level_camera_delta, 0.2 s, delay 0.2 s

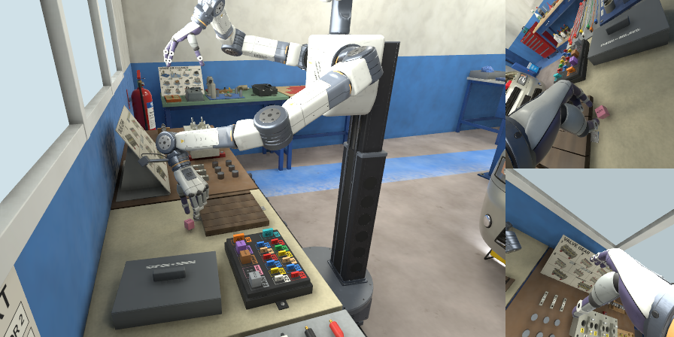R -240 91 1171, 0 100 0, -98 0 -19, 96, tips 15 -12 123, 21 106 124, 4 106 125, -13 107 122, -28 104 102. L -188 497 822, 1 100 0, -68 1 73, 16, tips 15 -25 124, 15 -68 125, 7 -44 75, -10 -40 67, -21 -39 60. Base. Camera 1352, 0 39 92, 100 0 0

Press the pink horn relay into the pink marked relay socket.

R499500500t500500500 L491520492496500497501t500500500i500500500m500500500r500500500l501500500 B500500500
